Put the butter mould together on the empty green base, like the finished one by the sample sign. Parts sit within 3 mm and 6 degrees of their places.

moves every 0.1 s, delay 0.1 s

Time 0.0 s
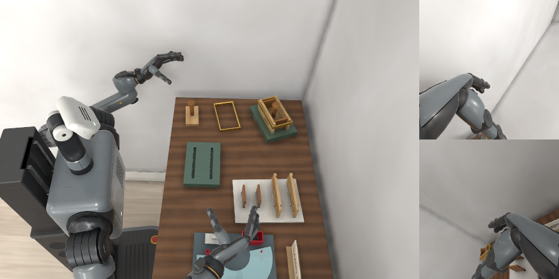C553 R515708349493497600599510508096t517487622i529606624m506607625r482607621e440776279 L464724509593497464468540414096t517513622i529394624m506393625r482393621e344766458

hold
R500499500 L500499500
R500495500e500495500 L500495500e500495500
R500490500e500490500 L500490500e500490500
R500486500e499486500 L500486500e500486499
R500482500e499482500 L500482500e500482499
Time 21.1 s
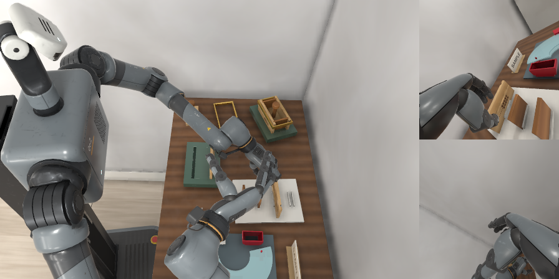C553 R515644349493497600599510508096t517487622i529606624m506607625r482607621e440712279 L553760407521598494415521549034t517478623i526428625m506428625r487460566e449715472

L519504488499471510500
L519505488500472510500
L517507488501475509500
L513508490502480507500e519491467
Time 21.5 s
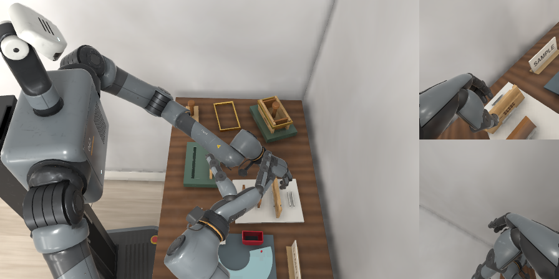C553 R515644349493497600599510508096t517487622i529606624m506607625r482607621e440712279 L561762402508600498401508510034t517478623i526428625m506428625r487460566e456717453

L509509493502486504500e516489480
L504508497502493502500e510492492
L500506500e504496499
Le501499501
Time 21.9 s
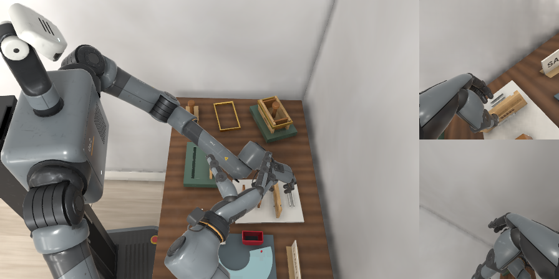C553 R515644349493497600599510508096t517487622i529606624m506607625r482607621e440712279 L563765400503600501400503497034t517478623i526428625m506428625r487460566e461713448

hold
L500500500
hold
L500501500t500496500i500505500m500505500
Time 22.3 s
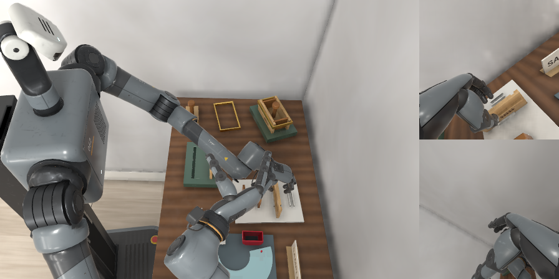C553 R515644349493497600599510508096t517487622i529606624m506607625r482607621e440712279 L563766400504600501400504497034t517478623i526428625m506428625r487460566e461713448

L500504501t500495500i499506500
L499508502499499499500i499506500m500505500
L499511501t500496500i499506500m500505500
L500511500t500497500i499506500m500505500
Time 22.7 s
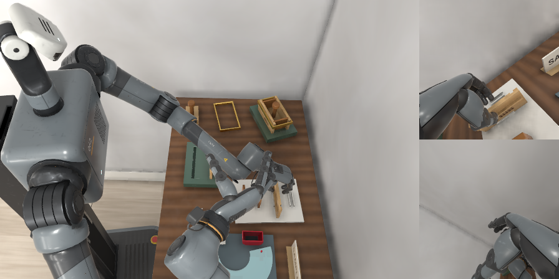C553 R515644349493497600599510508096t517487622i529606624m506607625r482607621e440712279 L563769401504600500400504496023t517474623i525435625m506434625r487460566e460714447

L500509500t500497501i499506500m500505500
L500505500t500497501i499507500m500505500
L500502500t500496500i499507500m500505500
Lt500494500i499507500m500505500
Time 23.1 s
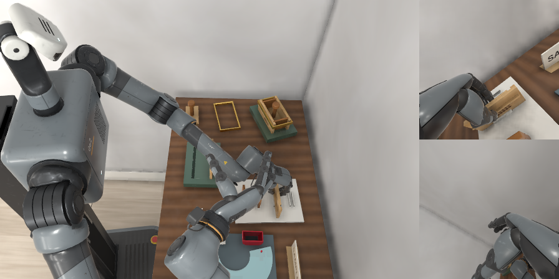C553 R515644349493497600599510508096t517487622i529606624m506607625r482607621e440712279 L563771401504600500400504496012t517470624i524442625m506440625r487460566e460714446

Lt500493500i499506500m500505500
Lt500499500i500502499m500505500
Lm500506499
L500500501t501486496i499510497m500505498
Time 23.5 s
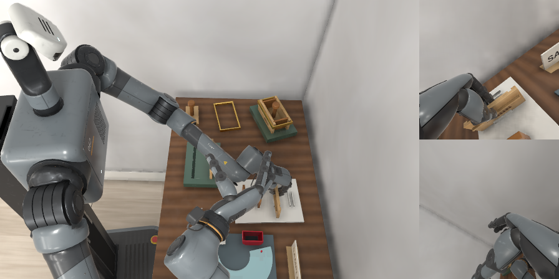C553 R515644349493497600599510508096t517487622i529606624m506607625r482607621e440712279 L563771401505600500400505496008t516469625i524445625m506445625r487460566e460714446

L500497501t503472490i499515495m500508495r500500498
L500493500t505461482i498520491m500513491r500500497
L500488500i498521490m500515491
L500485500t506463482i498522490r500500497
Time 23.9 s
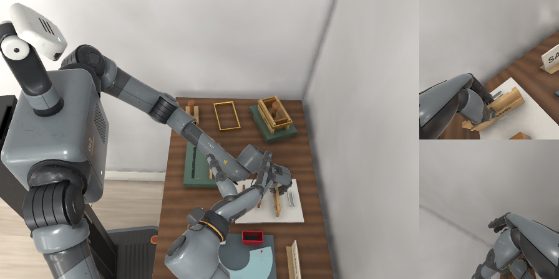C553 R515644349493497600599510508096t517487622i529606624m506607625r482607621e440712279 L563769401505600500400505496004t516466624i524446626m506445624r487460564e460714447

L499487500r500500497
L499491500m500516491
L500496500t506464483r500500497
hold
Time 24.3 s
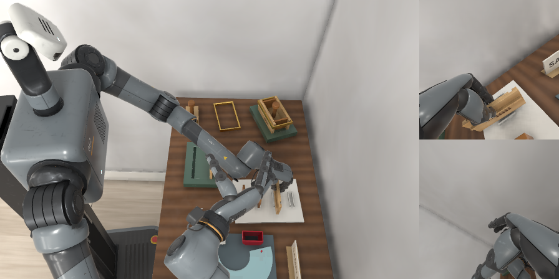C553 R515644349493497600599510508096t517487622i529606624m506607625r482607621e440712279 L563765401505600500400505496004t516466624i524446626m506445624r487460561e460714448

L500499500
Lr500499498
hold
hold
L497488502500500499500r500499499
